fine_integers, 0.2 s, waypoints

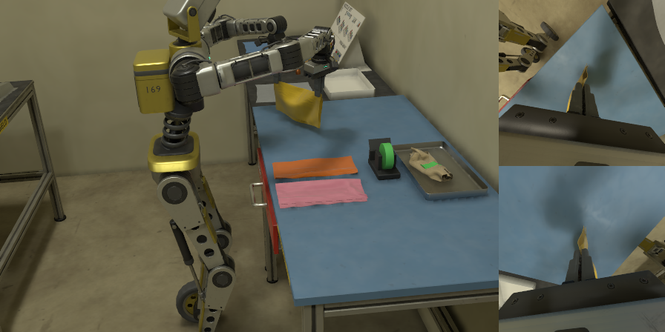R 484 105 1038, -3 12 -99, -82 -56 -4, 2. L 360 288 1039, -2 3 -100, 82 57 0, 2. Base. Camera 122 -1800 1713, 5 90 -44, 99 -8 -6
48391,10471,103806,-26986,14204,1240,227,35989,28843,103869,-14428,-27578,-242,226,0,0,0

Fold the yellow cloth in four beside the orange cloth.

49037,9940,103732,-27686,12584,772,0,34804,26518,103857,-12784,-28168,-226,0,1,-1,-3
